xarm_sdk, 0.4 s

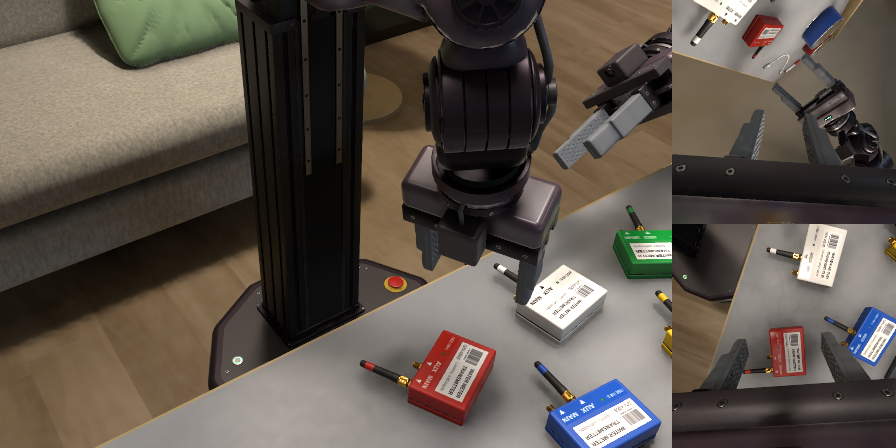R 476 -177 121, -13 24 -96, 89 45 -1, 75. L 437 -15 166, 13 -95 -28, 70 -11 70, 40. Camera 809 -541 570, -64 42 -64, 55 84 0
right.set_servo_cartesian([476.1, -177.1, 121.3, -179.6, -15.8, 116.8])
right.set_gripper_position(582)
left.set_servo_cartesian([436.5, -15.3, 165.8, 111.5, 40.9, 22.2])
left.set_gripper_position(306)

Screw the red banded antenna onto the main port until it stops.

finish()
